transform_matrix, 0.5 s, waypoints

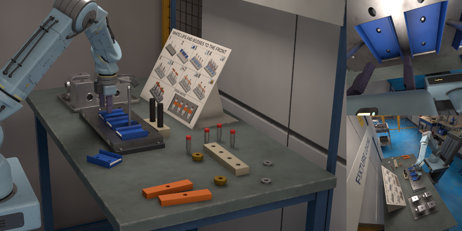R 504 291 83, 0 -2 -100, 1 -100 2, 66. Base. Camera -53 -1456 707, 39 86 -33, 91 -41 0
matrix: 1.000 0.006 0.002 0.504 0.006 -1.000 -0.019 0.291 0.001 0.019 -1.000 0.083; gripper: 0.066
base: 0.000 0.000 0.000

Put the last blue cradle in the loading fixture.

matrix: 0.977 -0.211 -0.001 0.477 -0.211 -0.977 -0.016 0.223 0.002 0.016 -1.000 0.148; gripper: 0.069
